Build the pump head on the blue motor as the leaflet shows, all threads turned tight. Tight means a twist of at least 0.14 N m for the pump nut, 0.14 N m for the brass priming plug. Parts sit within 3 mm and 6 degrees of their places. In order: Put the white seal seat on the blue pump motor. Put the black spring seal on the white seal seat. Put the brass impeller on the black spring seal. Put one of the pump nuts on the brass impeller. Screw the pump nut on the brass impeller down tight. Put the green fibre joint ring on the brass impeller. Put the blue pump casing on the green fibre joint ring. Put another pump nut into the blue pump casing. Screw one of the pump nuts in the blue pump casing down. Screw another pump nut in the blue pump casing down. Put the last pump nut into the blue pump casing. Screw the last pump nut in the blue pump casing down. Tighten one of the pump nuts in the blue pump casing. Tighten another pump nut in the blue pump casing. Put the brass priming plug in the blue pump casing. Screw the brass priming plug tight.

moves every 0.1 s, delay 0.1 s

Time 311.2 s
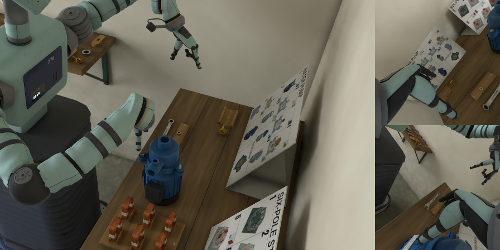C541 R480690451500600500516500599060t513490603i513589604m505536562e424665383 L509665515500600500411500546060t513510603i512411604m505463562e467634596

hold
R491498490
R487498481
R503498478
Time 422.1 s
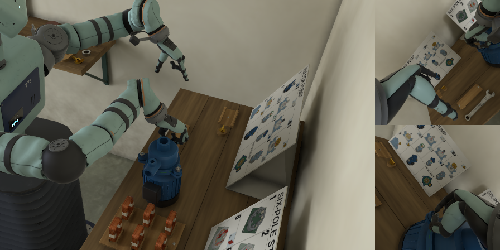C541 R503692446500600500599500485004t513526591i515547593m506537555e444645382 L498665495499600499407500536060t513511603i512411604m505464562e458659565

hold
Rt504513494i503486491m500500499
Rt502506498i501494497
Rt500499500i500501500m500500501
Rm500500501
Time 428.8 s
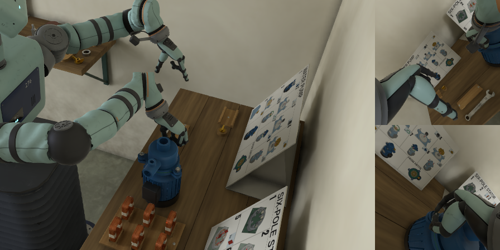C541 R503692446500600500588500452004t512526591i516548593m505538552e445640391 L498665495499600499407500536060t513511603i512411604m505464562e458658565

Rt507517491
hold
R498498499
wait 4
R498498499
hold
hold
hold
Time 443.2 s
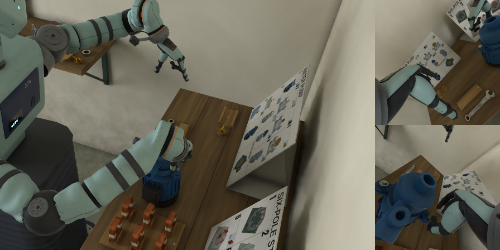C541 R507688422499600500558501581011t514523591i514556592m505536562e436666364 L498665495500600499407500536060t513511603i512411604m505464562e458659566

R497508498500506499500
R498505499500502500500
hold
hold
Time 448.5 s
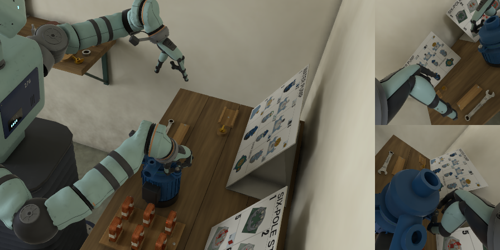C541 R506692421499600500576501565011t514523590i514556591m506537562e434666361 L498665495500600499407500536060t513511603i512411604m505464562e458659565

R499499500500484499500
R498499500500493500500
R498498500
hold
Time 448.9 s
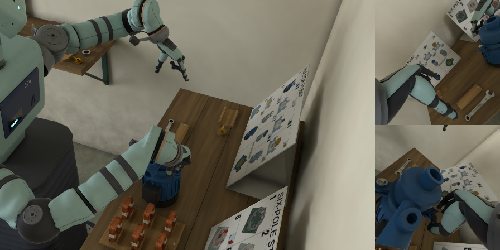C541 R506692421500600500565500576011t514523590i514556591m506537562e434667362 L498665495500600499407500536060t513511603i512411604m505464562e458659566

R499498500500500500500
hold
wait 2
R498499500500487500500
R498499500500475500500
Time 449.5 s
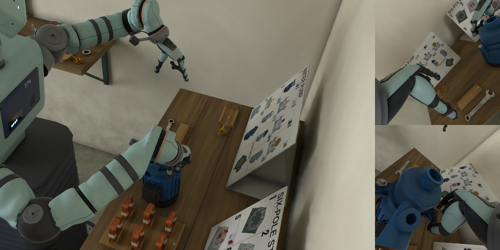C541 R506692421500600500559501581011t514523590i514556591m506537562e435668363 L498665495500600499407500536060t513511603i512411604m505464562e458659566

R499499500500471500500
R499498500500473500500
R498499501500484500500
R498498501500495500500
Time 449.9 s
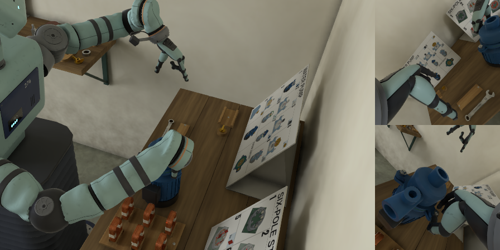C541 R506692422500600500526500597011t514523590i514556591m506537562e438668369 L498665495499600499407500536060t513511603i512411604m505464562e458659565

hold
hold
Rt500502500i500498500
Rt501504500i501495500
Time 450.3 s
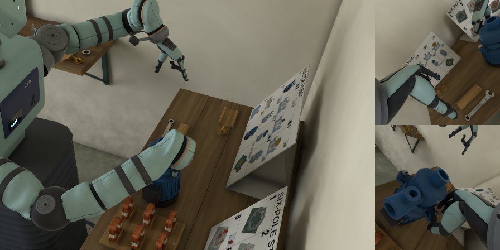C541 R506692422500600500526501597010t514523590i514556591m506537562e439667369 L498665495500600499407500536060t513511603i512411604m505464562e458659566

hold
Rt500503500i500495500
Ri500495500
Rt499497500i500495500
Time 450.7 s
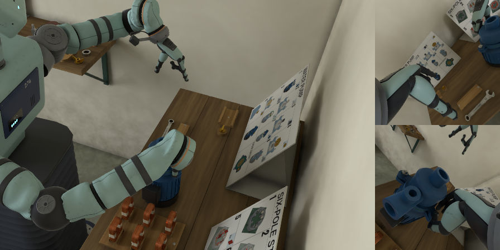C541 R506692422500600500526501597004t515527590i515550592m506537562e439667369 L498665495500600499407500536060t513511603i512411604m505464562e458659566

Ri501495500
Rt501502499i501497498
Rt501504499m500500499
R498499498t501505499i501497498m500500498
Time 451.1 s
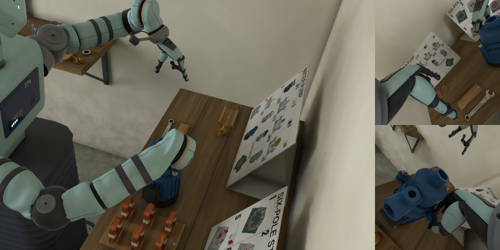C541 R506692422500600499526501597004t515526590i516548591m506537562e439667369 L498665495500600499407500536060t513511603i512411604m505464562e458659566

R498499498500501499500
R498499499500509499500t500504498i500495498m500500498
R499499499500518500500t500505498i500494497m500500498
R499499498500523500500t501506498i501493497
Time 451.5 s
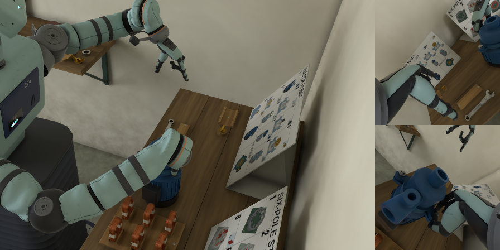C541 R506692422500600499539501592003t514527590i515548591m506537559e437668367 L498665495500600499407500536060t513511603i512411604m505464562e458659566

R499499498500524500500m500500498
R499500498501524500500t502507497i502492496
R499500498501524500500t502508496i501491495
R498500498500524500500
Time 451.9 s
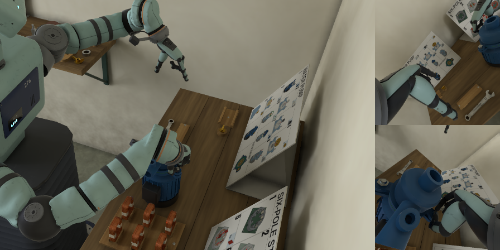C541 R506692422500600500570500572003t514527590i516548592m506537558e434666362 L498665495500600499407500536060t513511603i512411604m505464562e458659565

R498500498500524500500
R499500497500524500500t503510496i502489494m500500499
R499500497500523500500
R498500497500515499500t503511495m500500498
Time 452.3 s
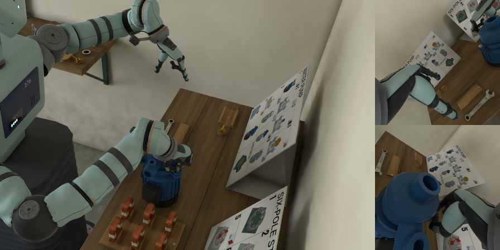C541 R506692422499600500590501543003t513527590i515548592m506537557e434663360 L498665495500600499407500536060t513511603i512411604m505464562e458659565

Rt504512495i503488493
R499500497500501500500
Rt504513494i503487492m500501499
hold
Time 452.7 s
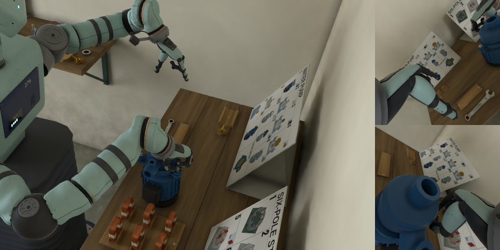C541 R506692422500600500592500539004t512527590i515549592m506538555e434662360 L498665495500600499407500536060t513511603i512411604m505464562e458659565

Rt504514493i503486491
R499499499
Rt505515492i503485490m500500499
hold
Rt505517491i503484489
hold
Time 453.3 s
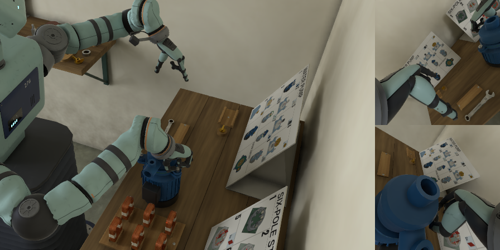C541 R506692422500600500592500539004t513527590i516548592m506538554e434662360 L498665495500600499407500536060t513511603i512411604m505464562e458659565

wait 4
Rt503511495i502490494m500500499
Rt500502499i500498499m500500499
Rt500499500i500501500m500500501
Rt499498500i498502500m500500501
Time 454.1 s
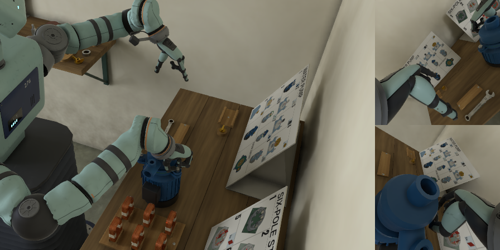C541 R506692422500600500592500539004t513527590i517548592m506538553e434662360 L498665495500600499407500536060t513511603i512411604m505464562e458659565

R499498500t500497500i499503500
Rt500496500i499503500
Rt500496500i499506500m500499503
Rt501499500m500500505
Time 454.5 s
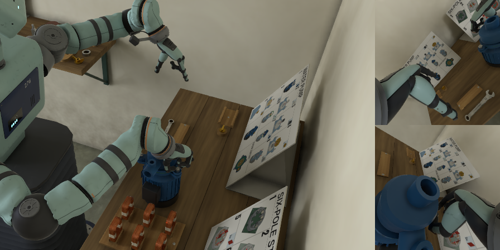C541 R506692422500600500592500538009t513524590i515551592m506538554e434662360 L498665495500600499407500536060t513511603i512411604m505464562e458659565

Rm500500505
Rm499500505
Rt501500500
hold
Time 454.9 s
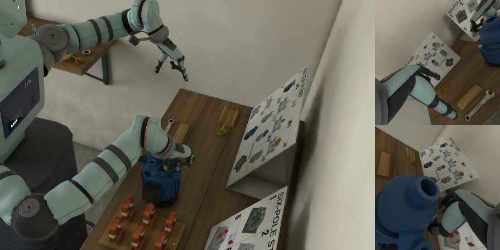C541 R506691422500600500592500538011t514523590i515556592m505537560e434662360 L498665495500600499407500536060t513511603i512411604m505464562e458659566

Rm500500501
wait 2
R498500499500487500500m500500501
R498500498500474500500
R499499498500472500500
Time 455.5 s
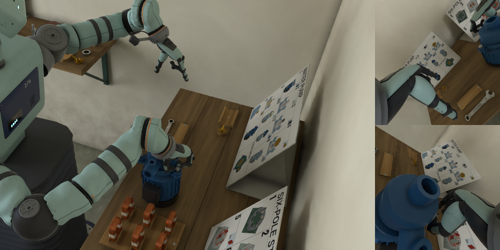C541 R506692422500600499586500551011t514523590i515556592m505537562e433664360 L498665495500600499407500536060t513511603i512411604m505464562e458659566

R499499499500475500500
R498499500500483500500
R498499500500492500500
hold
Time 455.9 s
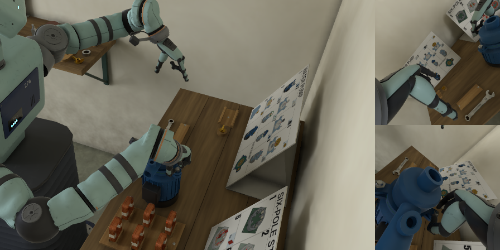C541 R506692421500600499566501575011t514523590i515556592m505537563e434666362 L498665495500600499407500536060t513511603i512411604m505464562e458659566

hold
R499498500500500500500
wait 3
Rt500505500i500494499
hold
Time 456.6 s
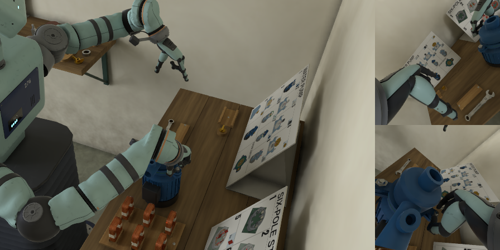C541 R506692421500600499565501576011t514523590i515556592m505537563e434666362 L498665495500600499407500536060t513511603i512411604m505464562e458659566

Ri500495500
Ri500495500
Rt500497500i501495500
Rt500497500i500499500
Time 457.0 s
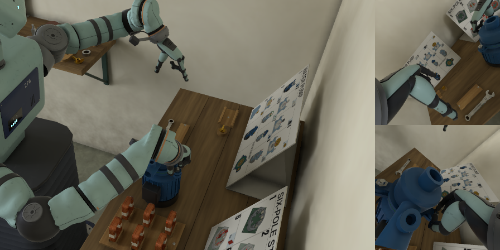C541 R506692421500600499565501576004t514527590i515549592m505537562e434666362 L498665495500600499407500536060t513511603i512411604m505464562e458659566

Rt501501499i501497498m500500499
R498499499m500500498
Rt501504499i501496498m500500497
Rt500503499
R498499499500504500500t500504499i500495498
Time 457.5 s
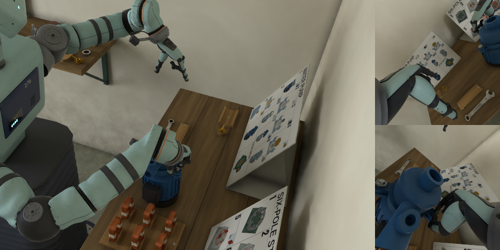C541 R506692422500600499565501576004t515527590i516549592m505537560e434666362 L498665495500600499407500536060t513511603i512411604m505464562e458659566

R498499499500513500500t500505498i501494497m500500499
R498499499500518500500i501493497m500500499
R499499498500519500500t501506498m500500498
R499499498500520499500t501506497i501492496
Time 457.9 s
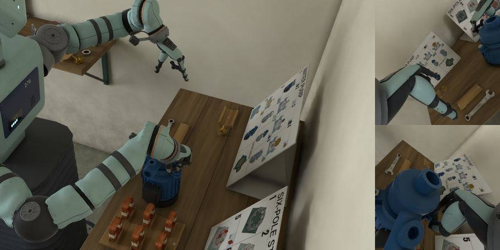C541 R506692422499600499581501558003t514527590i516548592m505537559e434664360 L498665495500600499407500536060t513511603i512411604m505464562e458659566

R498499498500520499500t501507497
R498499498500520500500t502508497i501491495m500500499
R499499497500520500500
R499499497500515500500t504509496i502490494m500500499
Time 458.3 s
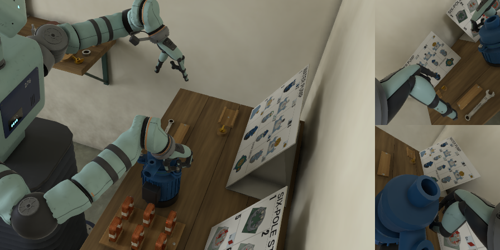C541 R506692422500600500595501531004t512527590i515549592m505537557e434660360 L498665495499600499407500536060t513511603i512411604m505464562e458659565

R498500497500507500500
Rt504511495i502488493m500500499
hold
Rt503512494i501488492m500500499
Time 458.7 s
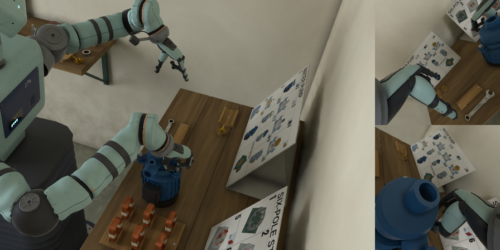C541 R506692421500600499597501525002t514527590i521547592m505537556e434660360 L498665495500600499407500536060t513511603i512411604m505464562e458659565

hold
Rt502513494i497488492m500501499
R499498499
Rt506514493i501486491m500501499
